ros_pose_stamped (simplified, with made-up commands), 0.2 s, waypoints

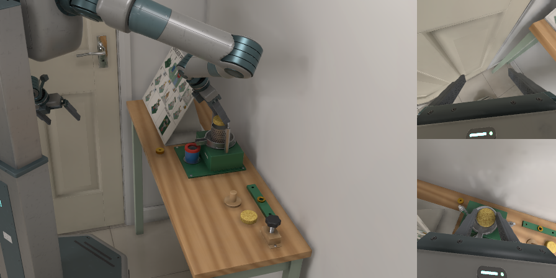R 492 -409 182, 48 -24 -85, -44 -90 0, 55. L 317 284 -12, 58 6 -81, 47 -84 27, 128. Base. Camera -865 -1281 1059, 71 48 -52, 59 -81 5
right_pose: {position: {x: 0.4918, y: -0.4092, z: 0.1819}, orientation: {x: 0.936, y: -0.216, z: 0.270, w: 0.063}}
right_gripper: {position: 0.0554}
left_pose: {position: {x: 0.3172, y: 0.2839, z: -0.0117}, orientation: {x: 0.912, y: 0.274, z: 0.300, w: 0.057}}
left_gripper: {position: 0.1280}
base: {forward: 0.0000, left: 0.0000, turn_left: 0.000}

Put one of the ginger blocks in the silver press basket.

right_pose: {position: {x: 0.4939, y: -0.4101, z: 0.1746}, orientation: {x: 0.936, y: -0.215, z: 0.272, w: 0.065}}
right_gripper: {position: 0.0541}
base: {forward: 0.0000, left: 0.0001, turn_left: 0.000}
